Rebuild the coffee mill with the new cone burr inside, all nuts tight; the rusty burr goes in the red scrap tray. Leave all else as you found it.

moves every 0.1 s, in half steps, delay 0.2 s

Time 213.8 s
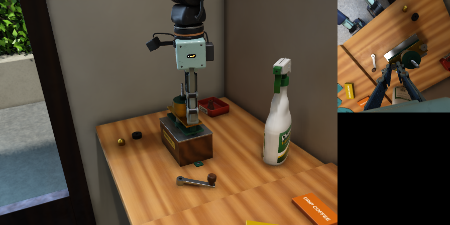C526 R509585425500600500509500600018e445468387

R500498500497618500500
R500498500497618500500
R500498500497618500500
R500498500499616498500
R500498500499616498500
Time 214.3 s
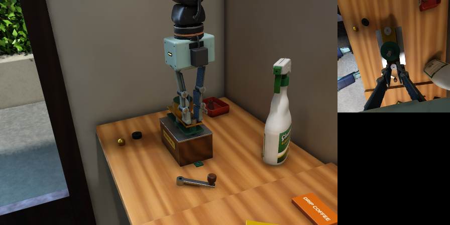C526 R509585425500600500594500535018e441468394

R500496500499614498500
R500496500499592498500
R500496500499568498500
R500496500499536498500
R500496500499512498500
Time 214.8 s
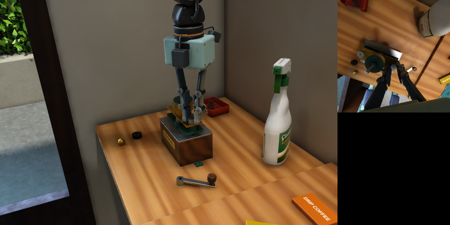C526 R509585425500600501581501442018e438469401

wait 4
R500494500
R500492500
hold
hold
R500500500500500500500
hold
hold
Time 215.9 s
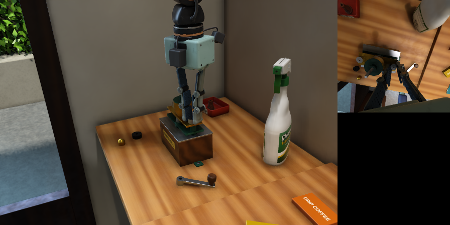C526 R509585425500600501575501433018e437469403

hold
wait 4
R500500500500500500510
R500500500500500500508
hold
hold
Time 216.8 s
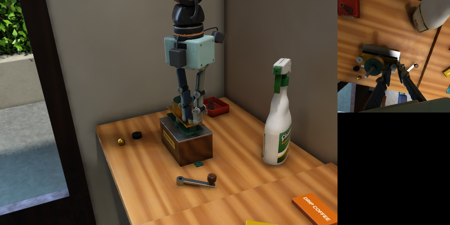C526 R509585425500600501575501433025e437469403

R500498500500494500500
R499492498498472501500
R500486497498444501500
R502484499500414500500
R502484499503392500500
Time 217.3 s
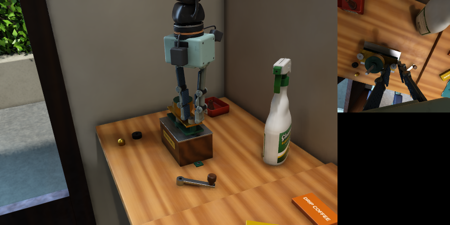C526 R509584425500600500584500445027e437469402

R500492497501384502500
R500498497500382500500
R500500500500382500500
R500500500501382502500
R500500500501382502500
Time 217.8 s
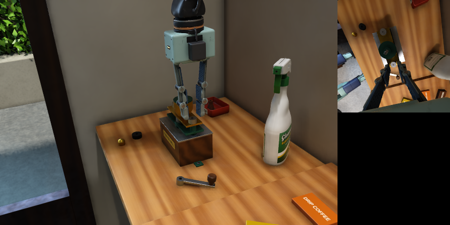C526 R509581424500600500590500543027e439467395

R500500500501382502500
R500500500500384500500
R500500500500384500500
R500500500501384502500
R500500500501380502500
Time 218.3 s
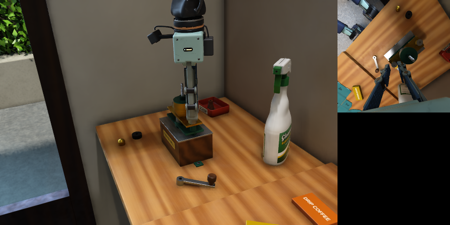C526 R509581424500600500502500600027e443467388

R500502500501380502500
R500500500500382500500
R500500500500382500500
R500500500501382502500
R500500500501384502500
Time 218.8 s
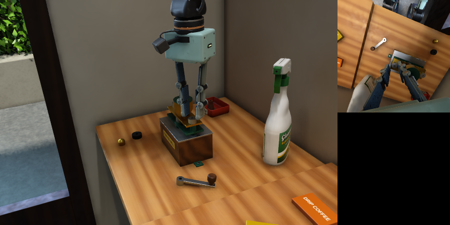C526 R509581424500600500411500545027e446467382

R500500500503382500500
R500500500503382500500
R500500500500384500500
R500500500500382500500e521512468
R500500500500382500500
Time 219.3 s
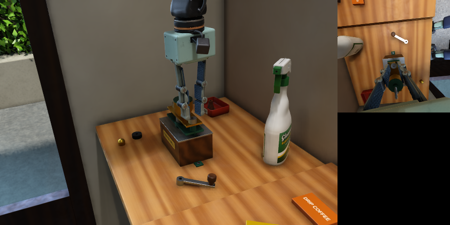C526 R509581424500600500420500440027e450469375

R502500499503382500500
R498502501501384502500
R498508501500384500500
R500512503502386499500
R498512501503406500500
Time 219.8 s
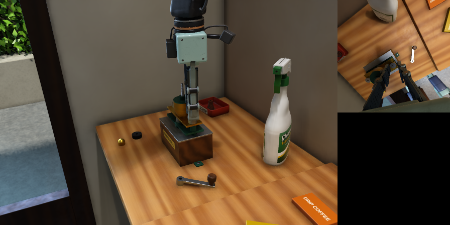C526 R509581424500600500518500402027e456472367

R498512501501434502500e522524476
R498506501500466500500e518518484
R500502500
hold
hold
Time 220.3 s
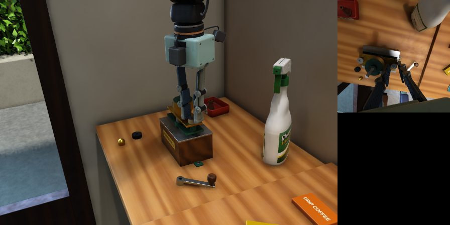C526 R509584424500600500573500431027e461478360

R500500500500500500500
R500500500500500500483
hold
hold
hold
hold
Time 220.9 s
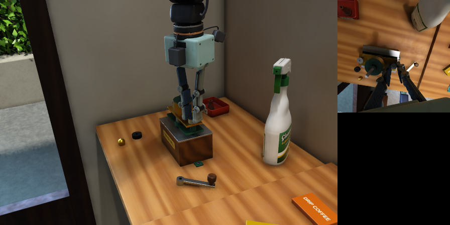C526 R509584424500600500572500431019e461478360

R500500500500518500500
R500500500500544500500
R500500500500574500500
R500500500498600501500
R500500500498612501500
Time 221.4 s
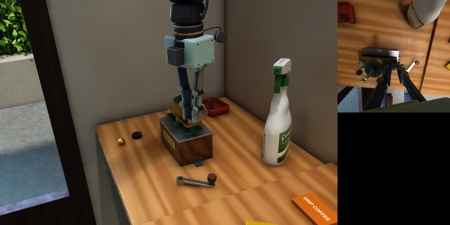C526 R509584424500600500561500421018e460477361

R500500500497616500500
R500500500497618500500
R500500500497618500500
R500500500497618500500
R500500500497618500500
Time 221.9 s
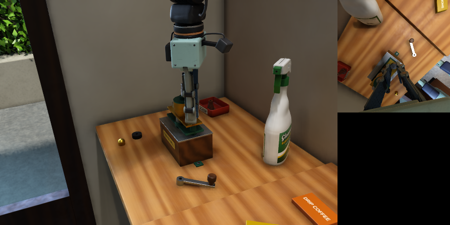C526 R509584425500600501463501407018e455472369

R500500500498618501500
R500500500498616501500
R500502500498618501500
R500502500498618501500
R499502498498618501500
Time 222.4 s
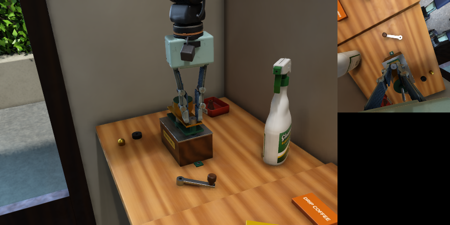C526 R509584425500600501400500492018e450469378

R499502498498616501500
R499502498498616501500
R499502498498618501500
R499502498498618501500
R500502500498618501500
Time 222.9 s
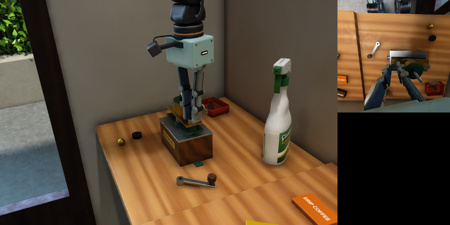C526 R509584425500600501449500586018e446468385

R500502500498616501500e490502520
R500502500497618500500
R500502500497618500500
R498502501497618500500
R500502500498618501500
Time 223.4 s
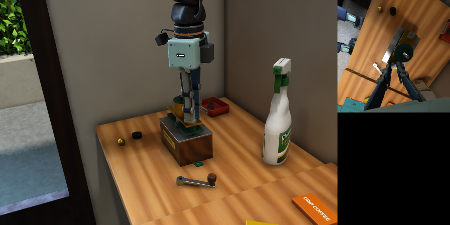C526 R509584425500600501554499584018e442468391

R500502500498620501500
R500502500497616500500
R500502500499616498500
R500502500499620498500
R500500500500484500500
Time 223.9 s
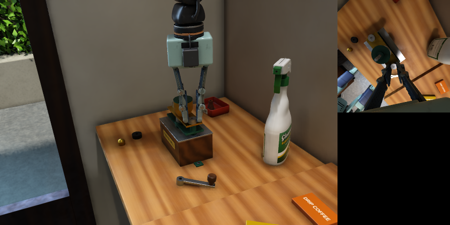C526 R509584425500600500599500489018e439469399

hold
hold
hold
hold
R500500500500526500500
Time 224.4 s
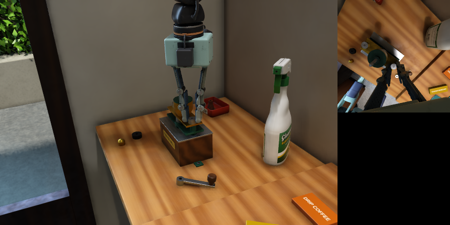C526 R509584425500600500596500473018e438469400

R500500500500548500500
R500500500500540500500
hold
hold
hold
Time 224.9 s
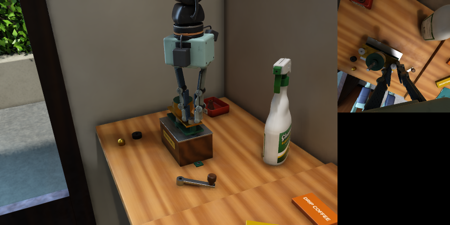C526 R509584425500600500588500453019e437469402

hold
R500502500
R500504500
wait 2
R500504500500518500500
R500504500500532500500
R500504500500524500500
hold
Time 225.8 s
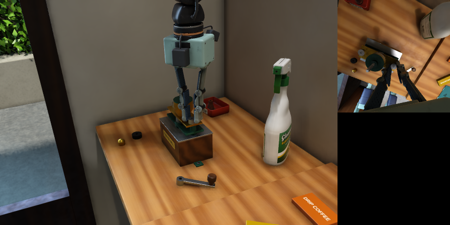C526 R509584425500600501586501448018e437469402

R500504500500506500500
hold
hold
R500504497500504500510
R502500496498504501507
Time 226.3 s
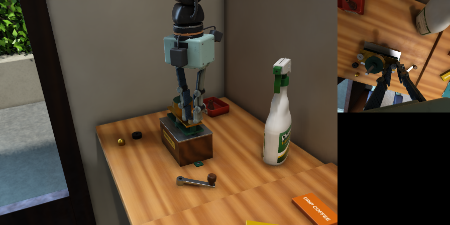C526 R509584425500600501580500440019e437469403

R502480496
R500450500500500500500
R495424507502484499500
R488410514500464500500
R473418527500434500500
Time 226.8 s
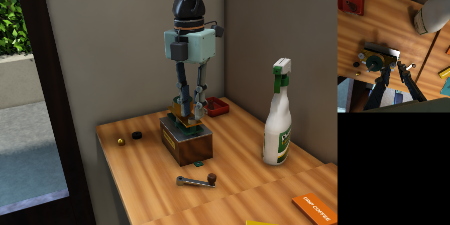C526 R509579424499600500580501440026e435468402

R454438541500406500500
R435470553500392500500
R427500562498392501500
R427524565498394501500
R428540564501392502500
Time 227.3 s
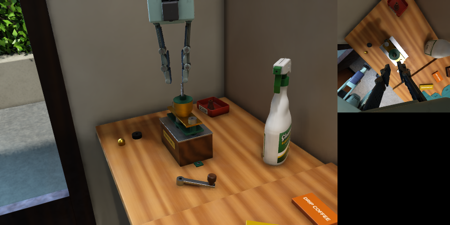C526 R499561433500600500600499504026e426461395

R432554559501392502500
R437564552501392502500
R444572549501392502500
R449578542501392502500
R457586536501392502500
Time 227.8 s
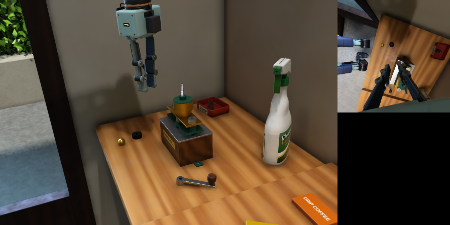C526 R480573449500600500549500587026e424461397

R465592527501394502500
R478584517501410502500
R489570509500432500500
R497546502502464499500
R498526501502488499500
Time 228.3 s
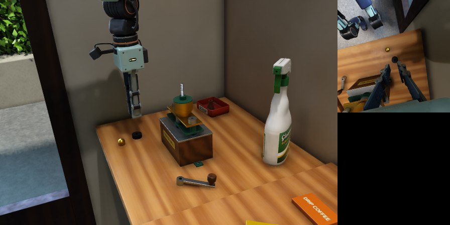C526 R469596458500600500456500590026e432468405

R500508500
hold
hold
R500522500501500502517
R500544500
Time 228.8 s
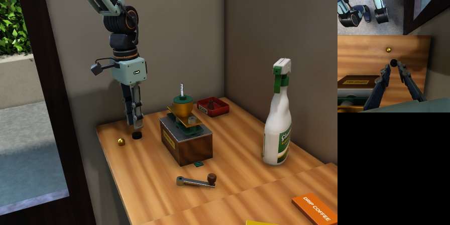C526 R469603459500600500442500581026e435471407

R501544502
R500528500
R500514500
R500504500
hold
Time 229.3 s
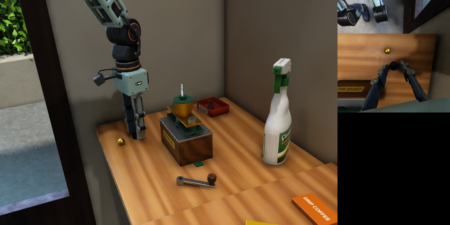C526 R469611459500600500442499581043e438475410

hold
R500500500500500500475
hold
hold
hold
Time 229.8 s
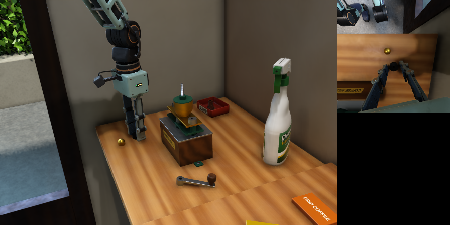C526 R469612459500600501442499581035e438475411

hold
hold
R500496500
R502474499500494500500
R504450499500478500500
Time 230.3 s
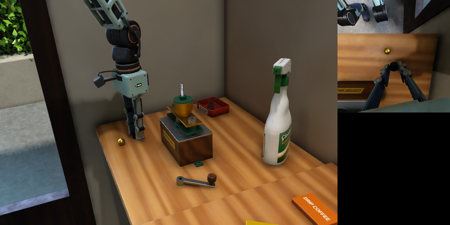C526 R469612459500600501442499581029e438475411

R509434495500444500500
R517428492500410500500
R523428487498394501500
R529428482498386501500
R534434478501386502500
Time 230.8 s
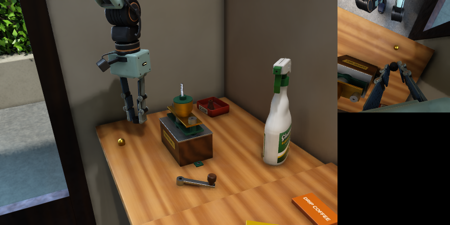C526 R471596457500600501410500543029e437469402

R538436478501386502500
R540440476500388500500
R543440477500386500500
R543444474500388500500
R547446473500388500500
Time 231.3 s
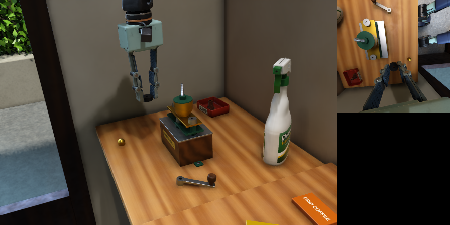C526 R481578451500600500419500441029e441465388

R551448471500388500500
R552450469500386500500
R554456468500386500500
R554464468500390500500
R546480471501400502500
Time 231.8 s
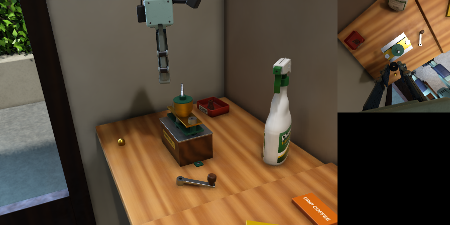C526 R495564443500600500513500401029e446466377

R534498478501420502500e540528466
R521516488500452500500e538528470
R508524497e523518484
R498518501
hold
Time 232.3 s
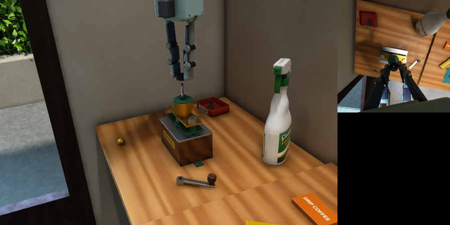C526 R504562437499600500574500432029e455472368

R500500500502500499500
hold
R500498500500500500500
hold
hold
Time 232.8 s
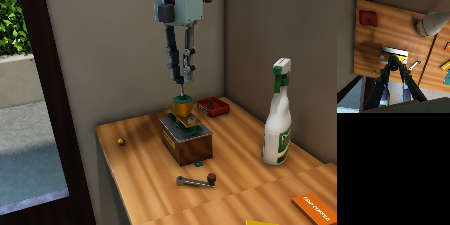C526 R504564437500600500574500432029e456473367

hold
R500502500
hold
R500506500
R500508500
R500510500
R500510500
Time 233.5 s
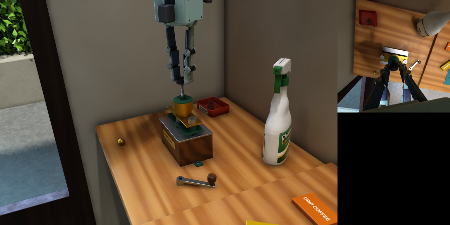C526 R504564437500600500574500432029e456473367

R500510500
R500510500
R500510500
R500510500
R500510500
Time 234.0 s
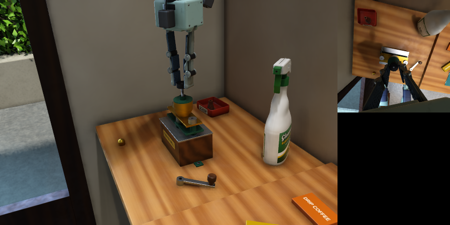C526 R504567437500600500574500432029e457474367

R500510500
R500508500
R500508500
R500510500
R500510500
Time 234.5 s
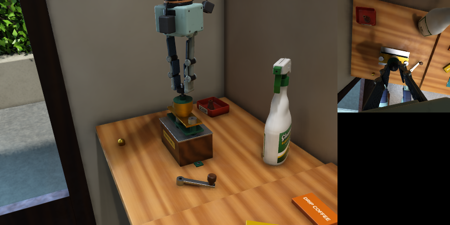C526 R504570437500600500574500432029e458474367

R500510500
R500508500
R500500500
hold
hold
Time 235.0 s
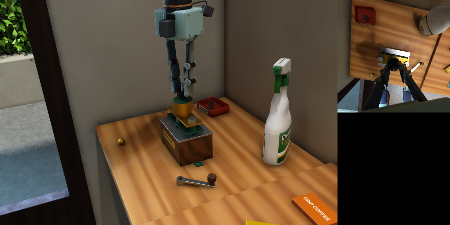C526 R504572437500600500574500432029e458475368

hold
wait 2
R500500500500542500500
R500500500500584500500
R500500500500604500500
R500500500499614498500
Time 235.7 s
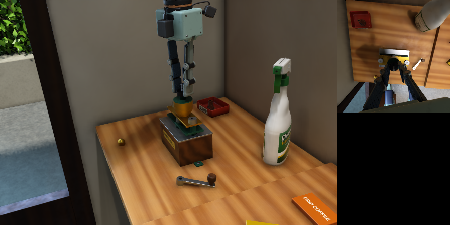C526 R504572437500600500557500418029e458474368

R500500500497618500500
R498500501498618501500
R498500501497616500500
R500500503497618500500
R500500503497618500500
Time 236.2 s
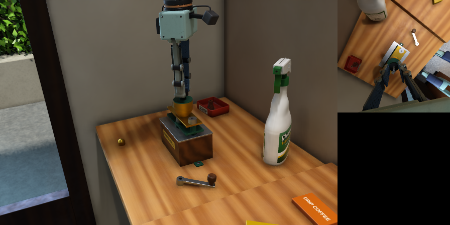C526 R504572437500600501455501410029e451469375

R500500503498616501500
R500500503498618501500
R500500503498618501500
R500500503498618501500
R501500502500618500500
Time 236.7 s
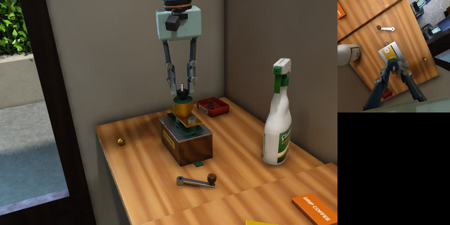C526 R504572437500600500400500501029e446467382

R501500502500616500500
R501500502500618500500
R501500502500618500500
R501500502500620500500e492500516
R501500502499618498500
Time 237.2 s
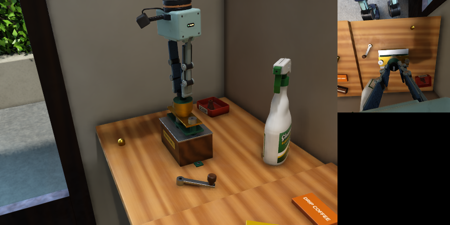C526 R504572437500600500456500590029e441466388

R501500502499618498500
R501500502499618498500
R503500500499618498500
R503500500499618498500
R500500500499618498500
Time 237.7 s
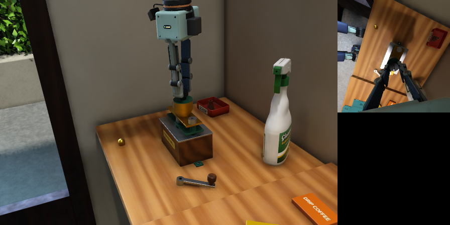C526 R504572438500600501561500579029e438465393

R500500500497618500500
R500500500497618500500
R500500500499618498500
R500500500499616498500
R500500500499610498500
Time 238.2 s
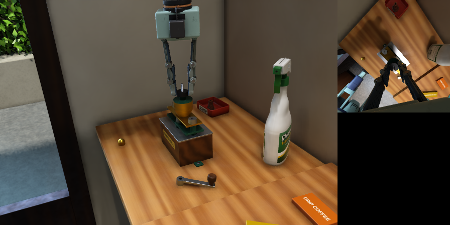C526 R504572438500600500598500481029e434466399

R500500500499596498500
R500500500499560498500
hold
hold
hold
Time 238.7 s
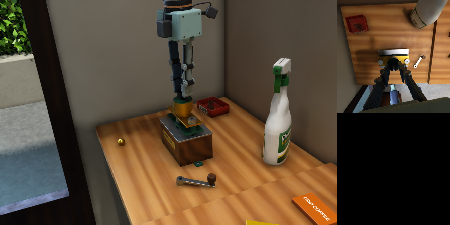C526 R504572438500600500555501416029e431467404

R498500501500500500510
R498500501500500500509
R498500501499500498500
hold
R500500497500478500500
R500500497500438500500
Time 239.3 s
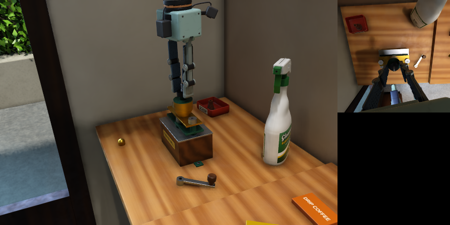C526 R504572438500600500555500416038e431467404

R502500499500406500500e514496476
R500500500500390500500
R502500499501386502500
R500500500501384502500
R501500502500384500500
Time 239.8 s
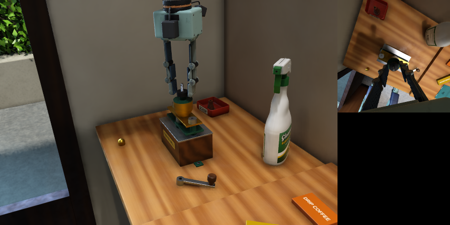C526 R504572437500600500593500464038e433466400

R500500500500382500500
R500500500501382502500
R500500500501382502500
R500500500500382500500
R500500500500382500500
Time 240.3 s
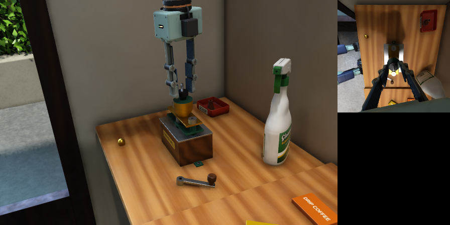C526 R504572437500600500574500567038e437466394

R500500500501382502500
R500502500501382502500
R500500500500382500500
R500500500500382500500
R500500500500382500500
